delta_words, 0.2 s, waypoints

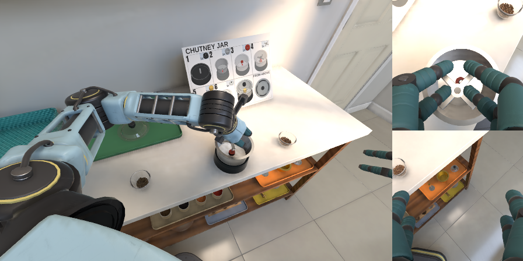R 471 355 196, 25 77 59, 92 0 -39, 112, tips 19 -66 131, 19 66 131, -19 66 131, -19 -66 131. L 120 414 354, 36 82 44, 77 0 -64, 11, tips 19 14 130, 19 -13 130, -19 -16 130, -19 15 130. Base. Head 32 48. Camera 546, 0 74 67, 100 0 0

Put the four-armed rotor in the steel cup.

R right 0 tipaway 0t500500500i500500500m500500500r500500500 L right 6 down 3 near 5 tipaway 0i500500500m500503499r500498500 B500500500 E499500
